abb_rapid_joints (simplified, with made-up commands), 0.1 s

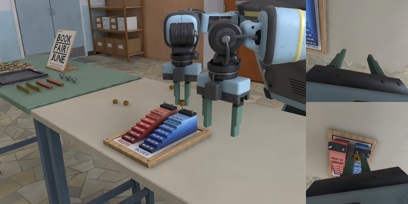R joints 119 -3 -94 59 -84 89 -163, 560 49 111, 0 -1 -100, -71 70 -1, 19. L joints 124 42 -98 75 97 -90 52, 600 312 136, 0 -1 -100, -33 94 -1, 66. Torso joints 425. Base. Camera 994 852 434, -36 -87 -33, -92 40 -5
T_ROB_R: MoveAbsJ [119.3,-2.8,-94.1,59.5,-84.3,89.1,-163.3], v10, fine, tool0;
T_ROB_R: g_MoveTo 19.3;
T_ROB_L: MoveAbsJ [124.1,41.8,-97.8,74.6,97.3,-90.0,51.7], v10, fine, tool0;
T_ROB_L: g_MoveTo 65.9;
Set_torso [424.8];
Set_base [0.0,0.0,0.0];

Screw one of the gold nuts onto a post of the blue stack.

T_ROB_R: MoveAbsJ [119.1,-1.8,-94.2,61.3,-84.4,88.8,-162.5], v80, fine, tool0;
T_ROB_R: g_MoveTo 0.0;
Set_base [0.0,-0.1,0.0];
